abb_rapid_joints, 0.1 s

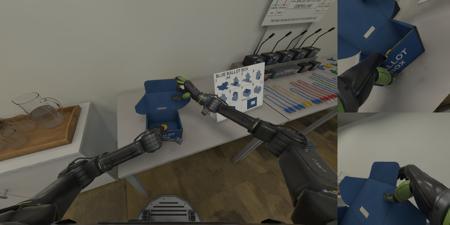R joints 61 36 -74 75 21 34 62, 599 -23 222, 31 89 -35, 32 24 91, 58, tips 24 13 125, 20 86 126, 4 87 125, -12 93 121, -28 94 107. L joints 35 23 -63 118 6 -94 64, 426 43 16, 7 0 -100, -100 3 -7, 0, tips 15 -40 124, 21 -52 124, 4 -50 124, -12 -49 121, -27 -49 108. Torso joints 361. Base. Head 0 46. Camera 101 -2 571, 69 0 -72, 0 -100 0
T_ROB_R: MoveAbsJ [61.2,35.7,-73.8,75.3,20.8,33.9,61.9], vmax, fine, tool0;
T_ROB_R: g_MoveTo 58.4;
T_ROB_R: Set_thumb [23.8,13.3,125.1];
T_ROB_R: Set_index [19.5,86.2,125.6];
T_ROB_R: Set_middle [4.5,87.1,124.6];
T_ROB_R: Set_ring [-12.2,93.0,121.4];
T_ROB_R: Set_little [-27.9,94.3,107.4];
T_ROB_L: MoveAbsJ [34.9,23.2,-62.6,118.2,5.5,-93.8,64.0], vmax, fine, tool0;
T_ROB_L: g_MoveTo 0.0;
T_ROB_L: Set_thumb [15.4,-40.0,123.7];
T_ROB_L: Set_index [20.8,-52.5,124.5];
T_ROB_L: Set_middle [4.4,-50.4,124.4];
T_ROB_L: Set_ring [-12.3,-48.7,120.7];
T_ROB_L: Set_little [-27.3,-49.0,108.3];
Set_torso [361.4];
Set_base [0.0,0.0,0.0];
Set_head [-0.1,46.0];

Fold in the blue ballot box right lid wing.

T_ROB_R: MoveAbsJ [60.1,35.3,-72.2,76.4,19.6,30.1,57.2], vmax, fine, tool0;
T_ROB_R: g_MoveTo 53.6;
T_ROB_R: Set_thumb [15.7,15.7,124.1];
T_ROB_R: Set_index [20.5,83.8,125.6];
T_ROB_R: Set_middle [4.4,86.6,124.5];
T_ROB_R: Set_ring [-12.2,90.0,121.4];
T_ROB_R: Set_little [-27.8,91.9,107.9];
T_ROB_L: MoveAbsJ [34.2,23.3,-63.3,117.2,5.4,-93.3,64.0], vmax, fine, tool0;
T_ROB_L: Set_thumb [21.4,-78.9,100.1];
T_ROB_L: Set_index [19.3,-33.1,114.5];
T_ROB_L: Set_middle [4.9,-40.8,119.5];
T_ROB_L: Set_ring [-11.7,-45.6,119.2];
T_ROB_L: Set_little [-27.3,-49.0,108.7];
Set_base [0.1,0.0,0.0];
Set_head [-0.2,46.0];
